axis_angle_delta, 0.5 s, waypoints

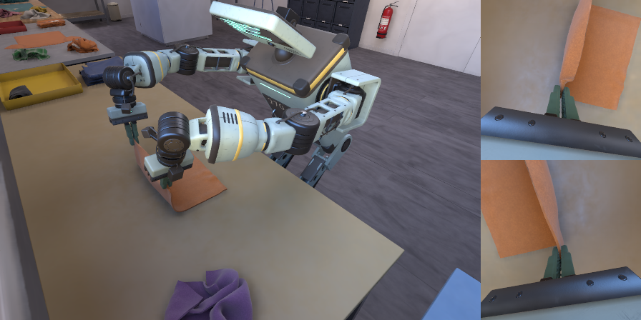R 711 -114 108, 9 18 -98, 100 -2 9, 4. L 714 150 111, 9 -36 -93, -100 -3 -8, 5. Base. Camera 884 720 626, -47 -63 -61, -80 60 0

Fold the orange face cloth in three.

right position: -1.1 0.2 -2.5; rotation: -0.16 -0.97 -0.18 14.0; gripper: 0.6
left position: -0.8 0.6 -2.5; rotation: 0.18 -0.91 0.37 13.6; gripper: 0.4
base: 0.0 0.0 0.0
